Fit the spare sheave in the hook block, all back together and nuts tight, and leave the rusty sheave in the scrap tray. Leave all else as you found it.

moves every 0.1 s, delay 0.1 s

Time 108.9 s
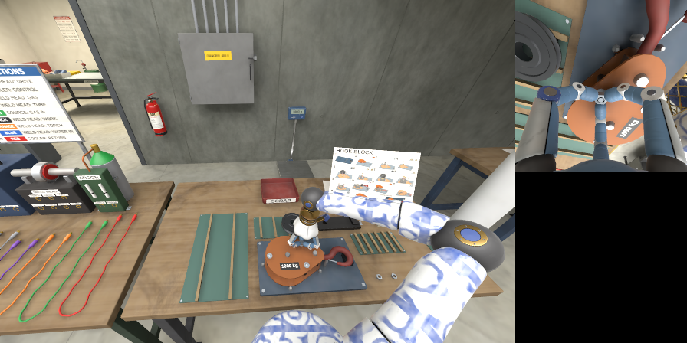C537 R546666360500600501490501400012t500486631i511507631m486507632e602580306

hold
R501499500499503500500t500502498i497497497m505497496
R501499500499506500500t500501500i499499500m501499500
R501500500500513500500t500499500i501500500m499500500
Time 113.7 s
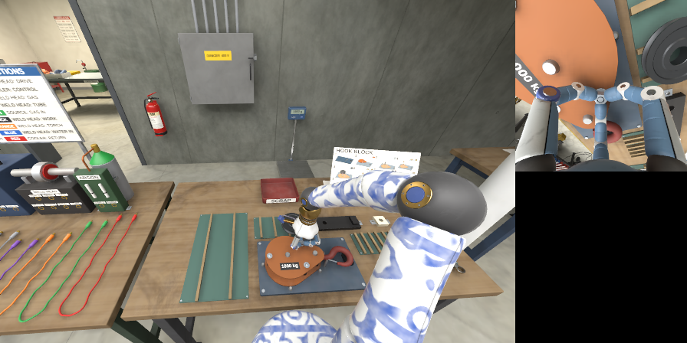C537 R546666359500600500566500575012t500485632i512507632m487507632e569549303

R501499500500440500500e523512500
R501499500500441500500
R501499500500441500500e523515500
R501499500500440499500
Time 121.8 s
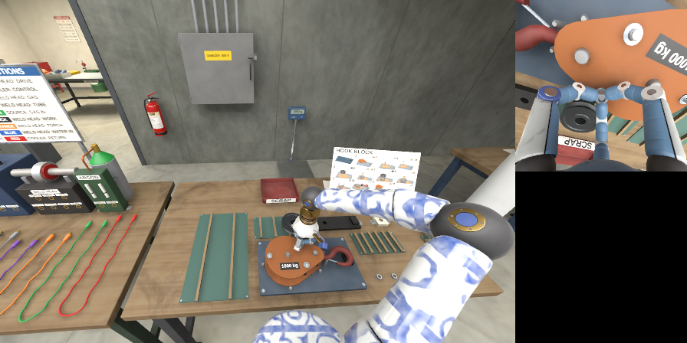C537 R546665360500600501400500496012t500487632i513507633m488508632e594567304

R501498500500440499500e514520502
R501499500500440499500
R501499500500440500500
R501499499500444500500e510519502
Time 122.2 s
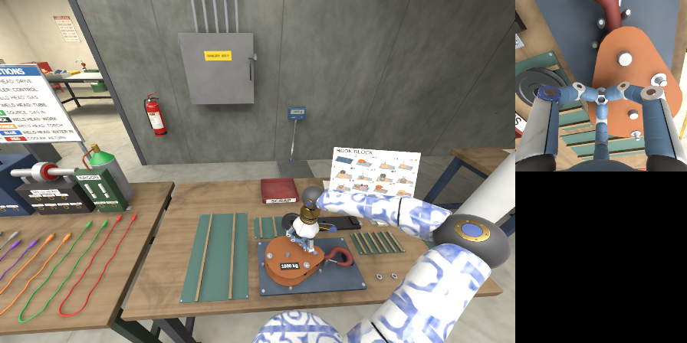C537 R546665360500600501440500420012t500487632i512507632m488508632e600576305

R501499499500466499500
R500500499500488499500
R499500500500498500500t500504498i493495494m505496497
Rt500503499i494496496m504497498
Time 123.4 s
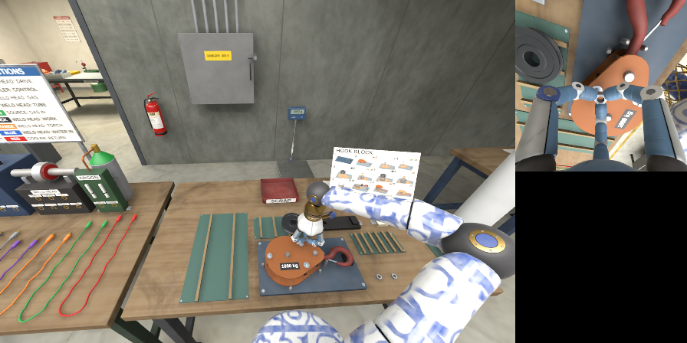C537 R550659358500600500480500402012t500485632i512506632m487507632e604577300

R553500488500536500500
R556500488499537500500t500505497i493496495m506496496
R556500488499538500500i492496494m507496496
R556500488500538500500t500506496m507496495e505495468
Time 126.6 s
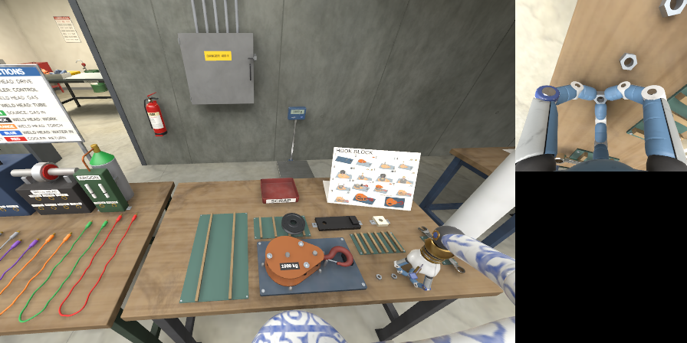C537 R647687337500600500493500600015t500484633i513507632m486508633e617585272

Rt500495500i504503500m496502500
Ri504503500m496502500
hold
R500499500i502501500m499501500
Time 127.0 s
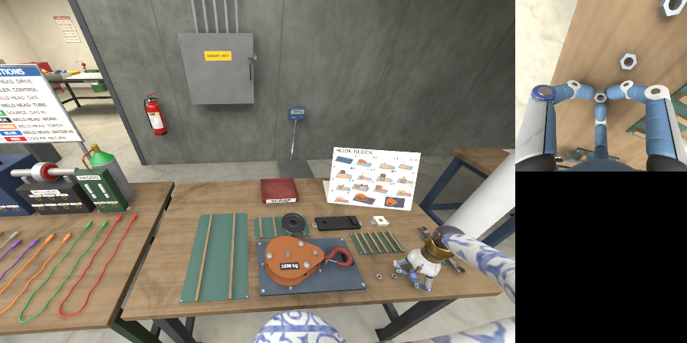C537 R647686337500600500493500600023t500480633i516509632m483509633e617585272

R500493500t500494500i506504500m495504500
R500484500t500489501i511506501m490506501
R499472500500499500500t500486506i514508508m486508508
R499464500500498500500t500483513i516509514m485508513e493483493
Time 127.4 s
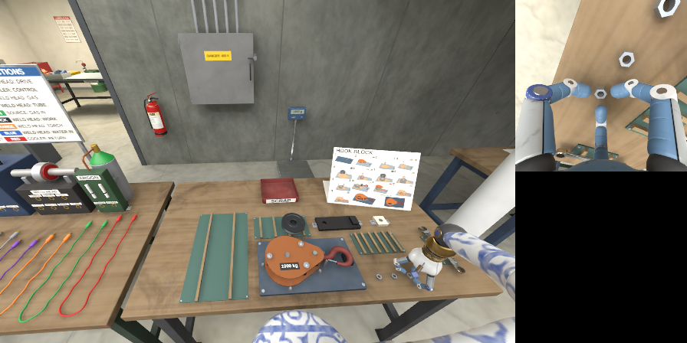C537 R647683337500600500493500600036t500473633i523513632m478513633e617583271

R499460500500498500500t500482512i516509512m486509511e492483493
R498459500500498500500t500482507i515509506m484509506e491482494
R490459501500497500500t500483502i515509502m484509502e488479495
R480462502500496500500t500483500i515509500m483510501e486477495
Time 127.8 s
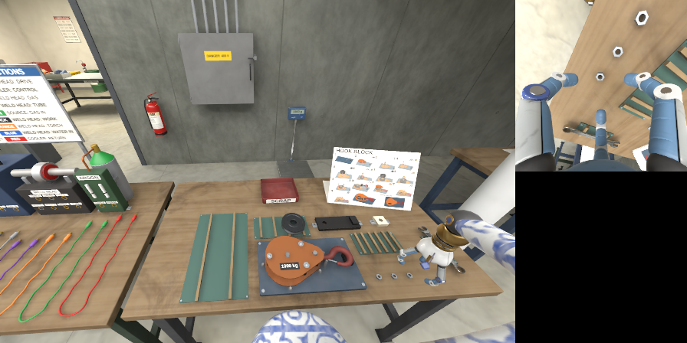C537 R646667337500600500490500599080t500451647i542524646m459524646e613575268

R465472503499495501500t500482499i516509500m484509500e485477495
R454483504499494501500t500482500i516509500m484509500e485478496
R447492505500493501500t500484500i515508500m486508500e484479498
R443498505500493500500e484482500
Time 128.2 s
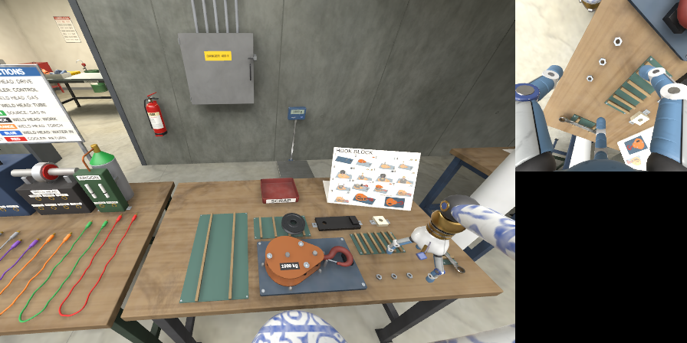C537 R633654338500600500483500599127t500428647i562536647m438535647e606565266

R442500505499494501500t500495500e485484503
R442501505499494501500e486486506
R442501506500493501500e487486507
R443500506500493501500e487488509
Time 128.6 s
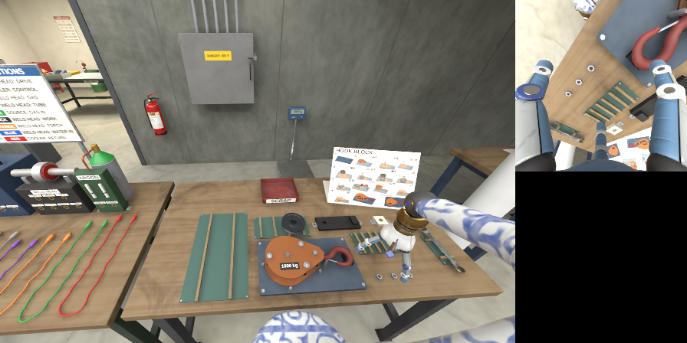C537 R609653341501600500474500596142t500418647i572541647m429541647e599557267

R442500505500493501500e487489512
R442501505500493501500e486490514
R442501505500494501500e486491516
R442500506500494501500
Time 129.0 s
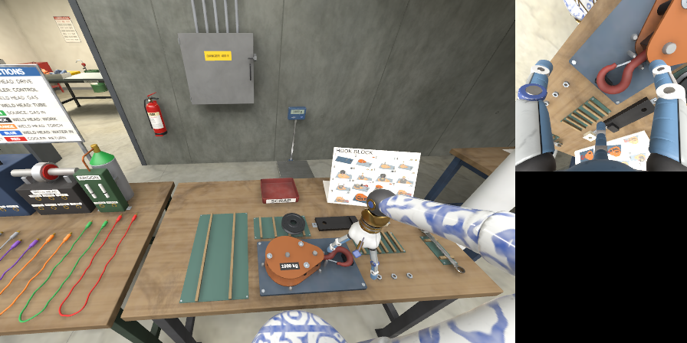C537 R584653343501600500464500593142t500417647i571541647m429541647e593552272

R443500506500493501500
R442500505500493502500
R442500505500494502500e486498524
R443500506500494501500e486499527
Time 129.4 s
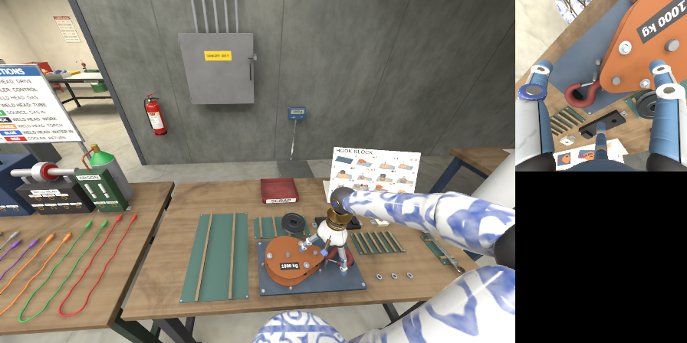C537 R560653345501600500455500589142t500417647i571541647m429541647e585548281

R447500505500494501500e485500527
R452500504500494501500e485501524
R465500503500496501500
R478500503500497501500
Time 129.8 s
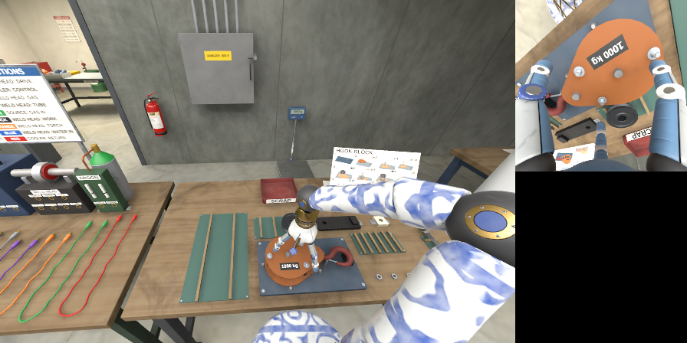C537 R537653347501600500447501585142t500417647i571541647m429541647e578548292

R490499502
hold
hold
hold
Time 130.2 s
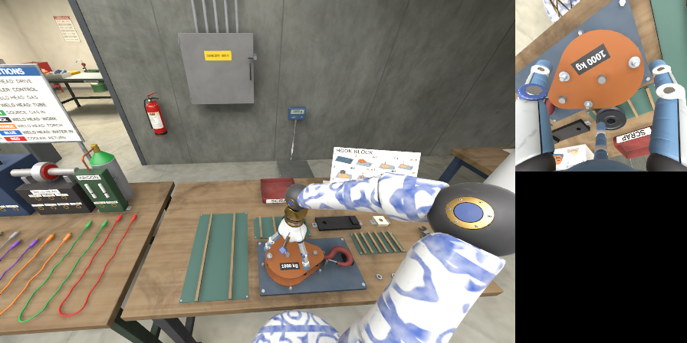C537 R531653348500600500445500584142t500417647i571541647m429541647e576548295

R500500500t500499499i501501499m499501499
Rt500492495i507505495m492505495
Rt500482488i516510489m483510489
Rt500477483i521512484m479512484
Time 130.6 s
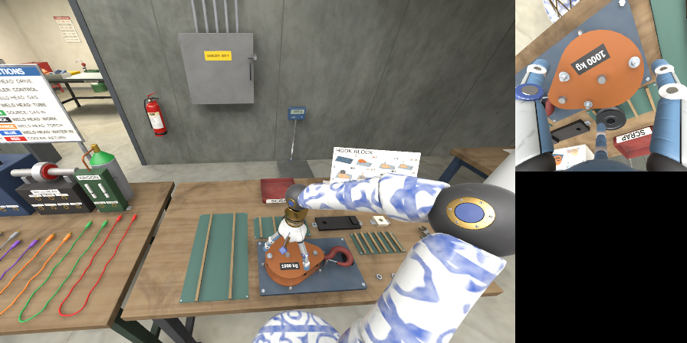C537 R531653348500600500445500584142t500413644i575543644m425543645e576548295

Rt500481485i518510486m483510486
Rt500490491
hold
hold
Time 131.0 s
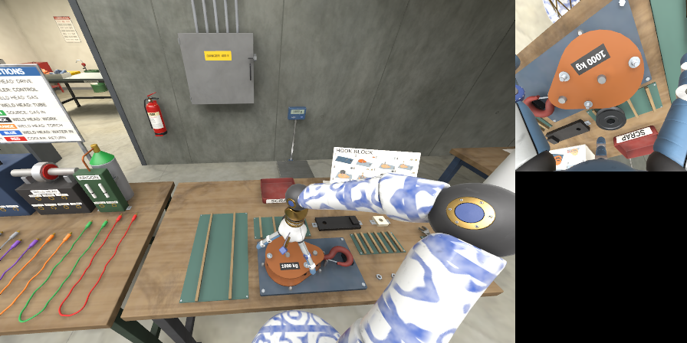C537 R531653348500600500445500584142t500391627i595555629m405555629e576548295

hold
R500506500
R501513500
R501520500
R501523501
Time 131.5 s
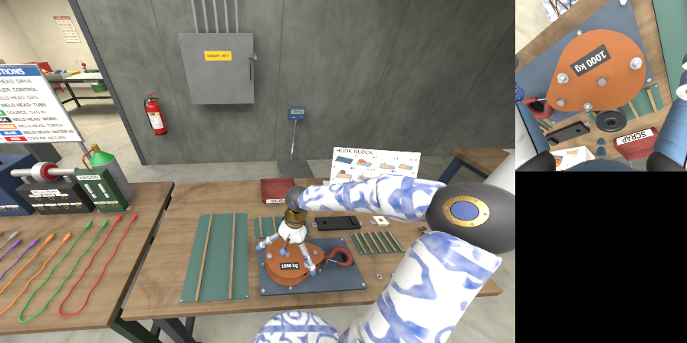C537 R531656348500600500445500584142t500391627i596555629m405555629e576549297

R501521501
R501518500e502508511
R500515499e502507509
R500514500e501506509
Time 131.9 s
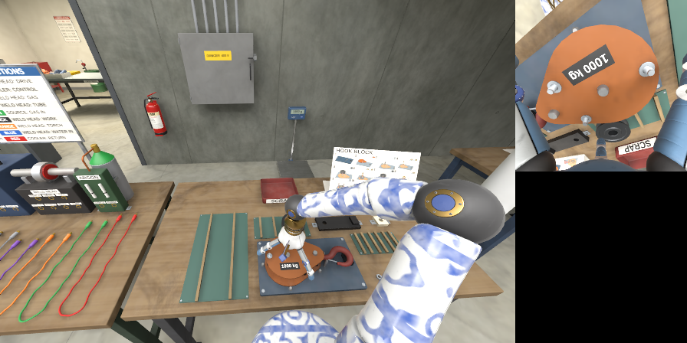C537 R532665348500600499445500584142t500391627i596555629m405555629e576552303

R500514500
R500514500
R500512500501500500500
R500510500
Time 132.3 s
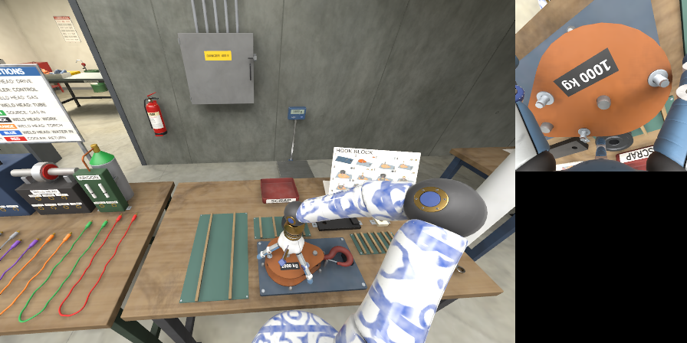C537 R532672348500600499445500583142t500391627i596555629m405555629e576555307

R500505500
R500502500
hold
Ri499500500
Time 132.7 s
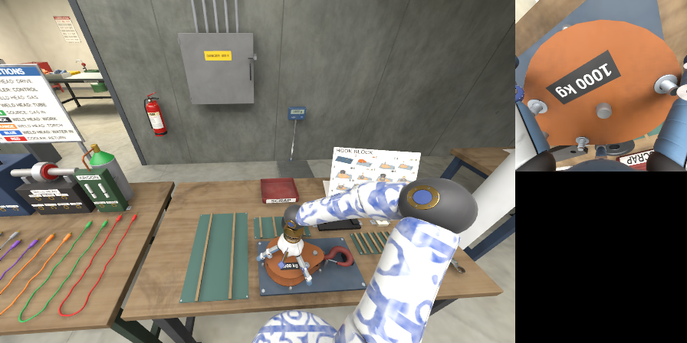C537 R532674348500600500445500584142t500391627i596555628m405555629e576556308

Rt500501501
Rt500519515i490495509m510494509
Rt500551528i465482523m535480524
Rt500582525i439469527m557467527
Rt500606509i428462524m567460521
Rt500622489i425458520m568458520
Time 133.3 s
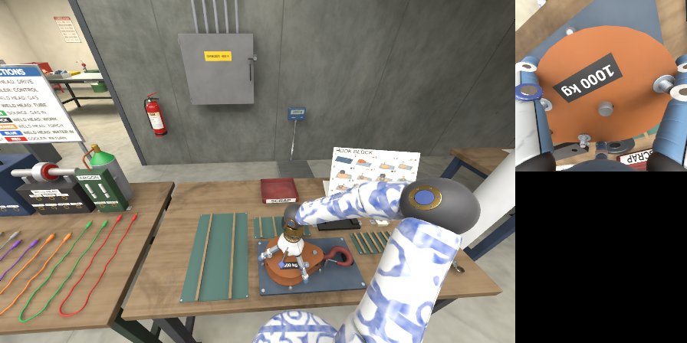C537 R532672348500600500445500584142t500409643i588554635m413552637e575555308

Rt500623487i429460519m569458517
Rt500617495i439467520m559466519
Rt500616496i413450511m594446505
Rt500600504i377426459m624429449
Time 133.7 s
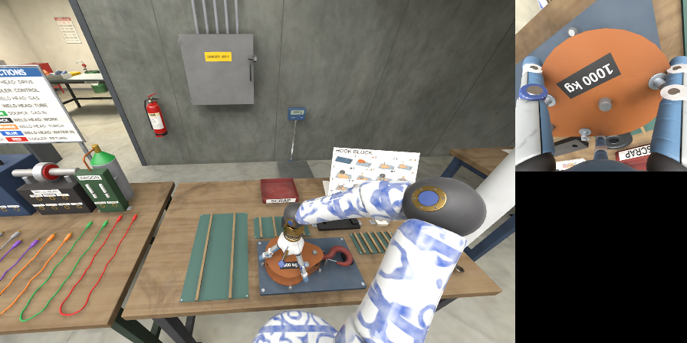C537 R531671349501600502444499583142t500406642i586553637m414549639e575554307

Rt500589504i387431403m609438395
Rt500586498i415450383m584454380
Ri418455383
Rt500580499i422459383m578460381
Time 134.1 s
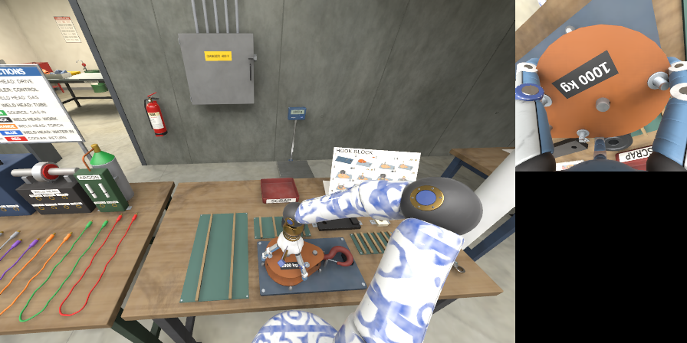C537 R531672349501600500445501583142t500413642i579544639m423540641e575555308

Rt500586493i434467382m565467379
Rt500594489i437470384m558471381
R502506500t500601483
R502503499t500602483
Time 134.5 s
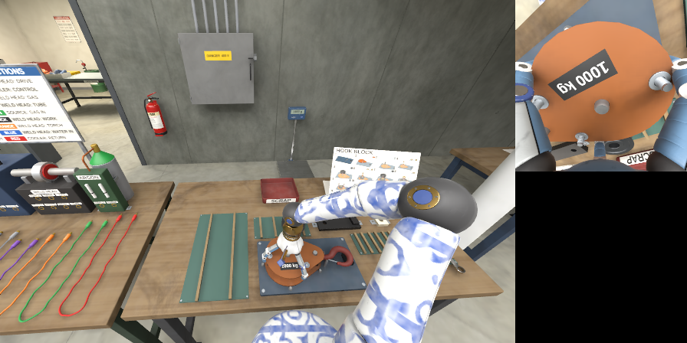C537 R531673349500600498445502584142t500414639i579539636m429537637e576556309

R502499499t500604482m553473383
R502496498t500605482
R502492498t500607479i436473384
R502490498
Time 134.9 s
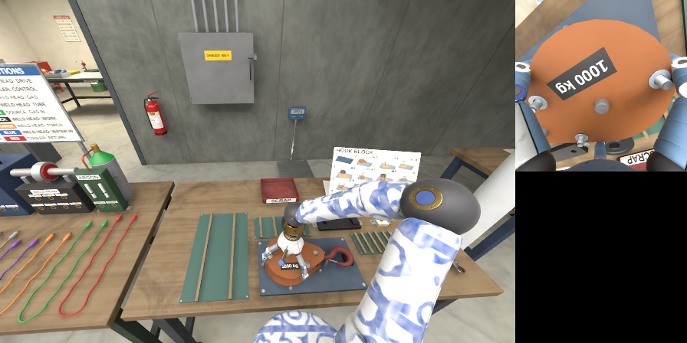C537 R531673348499600499446501584142t500412638i580538636m432536636e576556307

R501488498t500608477m551473383
R501487498t500606479
R501487498t500605479
R501486498i436471384
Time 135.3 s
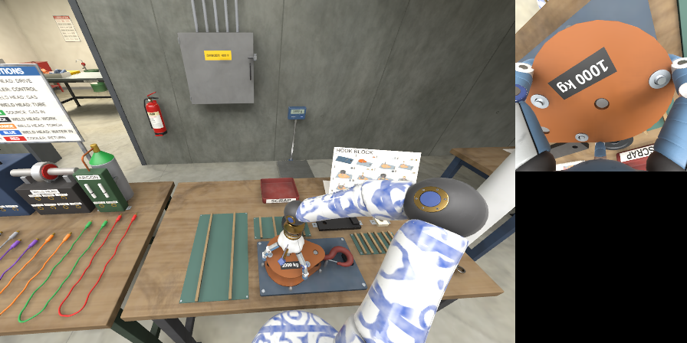C537 R531670348500600500446500584142t500412638i580539637m432537636e576554305

R501484498
R499481498t500603477e503494489
R494480499t500604480i436471384e500494491
R483485498t500605478i436471384
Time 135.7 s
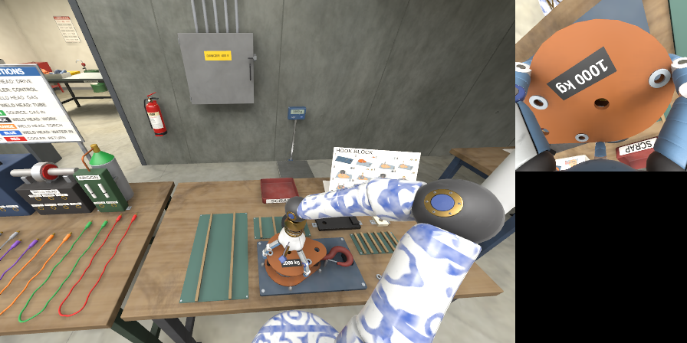C537 R531664348500600500445500584142t500412637i580538636m433536636e576551302

R471491494t500605478m549473384
R460495492t500607478i436471384
R454496490t500606478m548473384
R451496489t500607476i437471384e474501517
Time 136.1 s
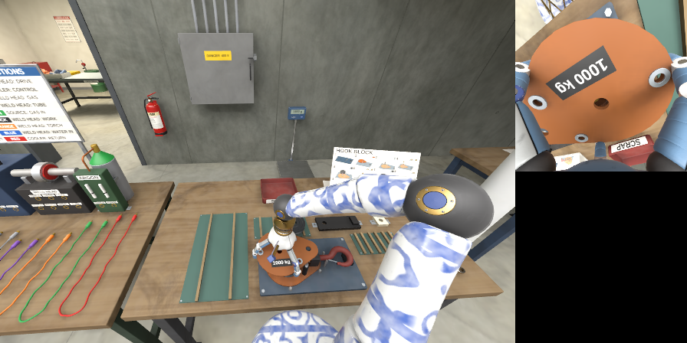C537 R520661346500600500445499584142t500413637i580538636m435535636e570549303

R450496489t500605478
R450496490t500607479
R449496490
R450496489t500607476i437470384e470506516
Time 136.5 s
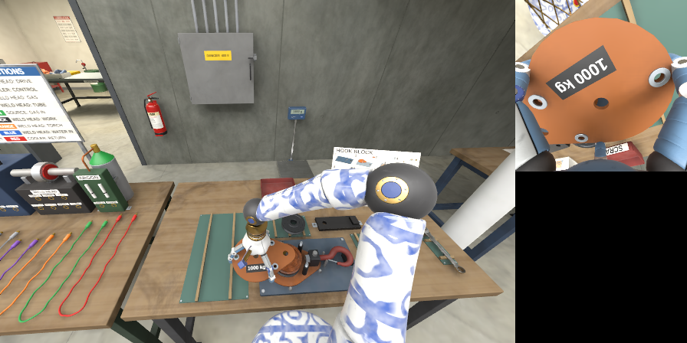C537 R499661342500600500445500584142t500412637i580538636m436535635e557550311

R451496489t500604479e470508516
R451496489t500608476
R450496489500500501500t500607477
R450496489t500607479i438469384
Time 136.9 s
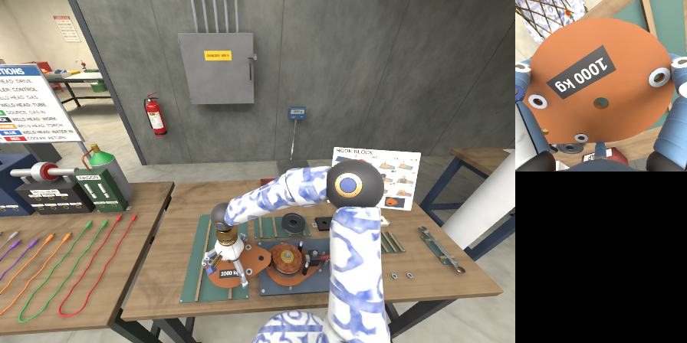C537 R478661337501600500445500584142t500410637i580538636m436535635e542553318

R453498490e466513511
R460506491
R469514493t500605479
R481521496
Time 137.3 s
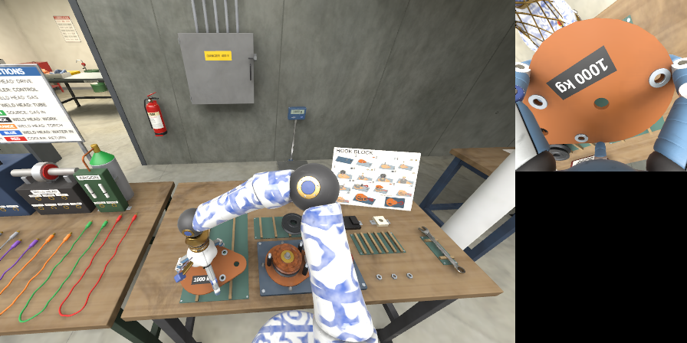C537 R457663333500600500446500584142t500412637i580539637m436535635e527559323

R492524499t500606479
R498524500i439467384
R501522500
R501520500500500500500
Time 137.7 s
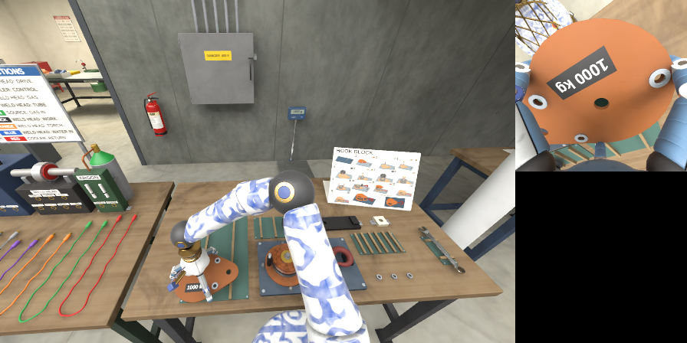C537 R452675332500600500445500584142t500412637i579540637m436534635e519566326

R501516500e497511507
R501511500m547474385e498509505
R501507500
R501504499
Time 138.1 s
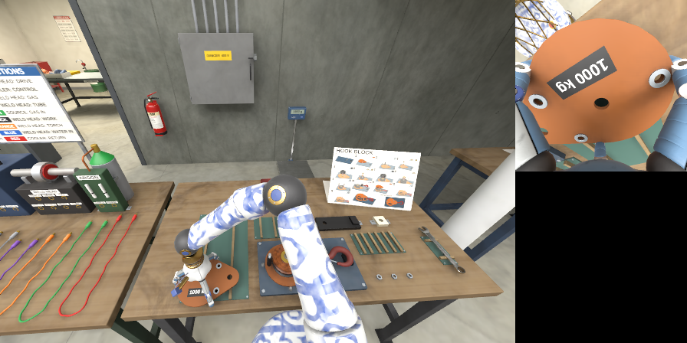C537 R452683332500600500445500584142t500412637i579540637m436534635e517571329

R501503500t500605479
Rm547473385
hold
hold
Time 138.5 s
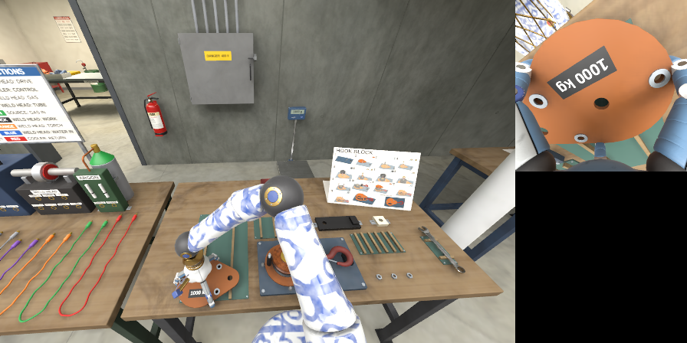C537 R452685333500600502445498584142t500411637i579540637m437534634e515571329

R500500499t500608475
Rt500594489i427459385m553469386
Rt500560506i405449402m573458399
Rt500519507i394445439m586453428
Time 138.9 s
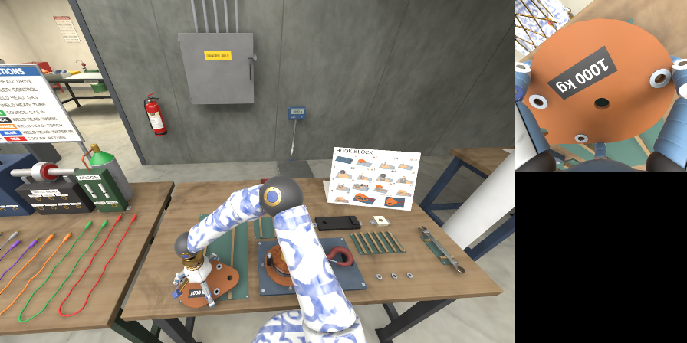C537 R452685333501600502445499584142t500412637i579540637m437534634e515571329

Rt500501500i407454482m581456466
Ri445478509m554472497
R500499499i492512504m511498508
Ri500517499m499510504
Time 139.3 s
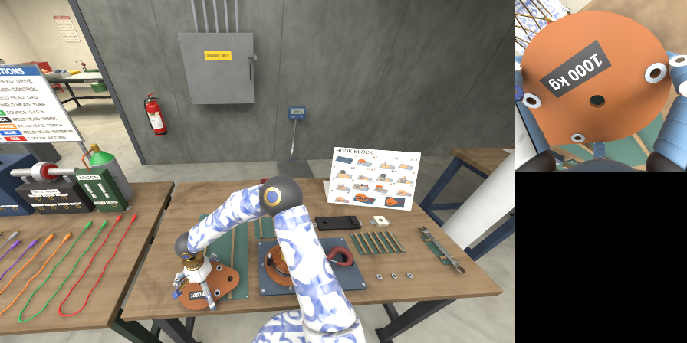C537 R452685333500600502445498584142t500402633i580534637m442528633e515571329

Ri501517497m499513503
Ri501513496m499513501
hold
Ri510489498m490497501
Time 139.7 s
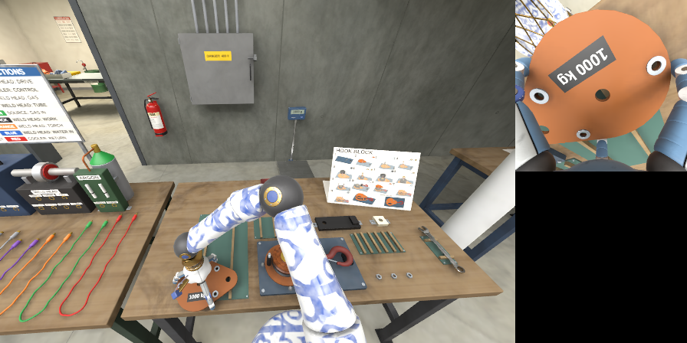C537 R452685332500600502446498584142t500407635i584555634m441539638e515571329

Ri508489500m486491500
Ri507488500m486491500
Rt500489496i505487499m486491499
Rt500485494i501488501m488494499
